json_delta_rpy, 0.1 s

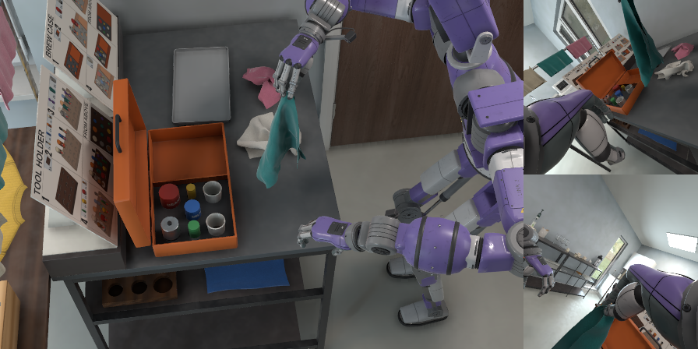R 507 22 1209, 36 44 -82, 52 64 57, 0, tips 13 40 125, 22 49 125, 4 50 126, -12 47 122. L 467 322 1003, 17 -12 -98, -80 56 -21, 57, tips 15 -11 124, 21 -82 126, 4 -83 125, -12 -84 122. Base. Camera 688 1182 2507, -6 -58 -81, -99 12 -2

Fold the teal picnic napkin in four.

{}
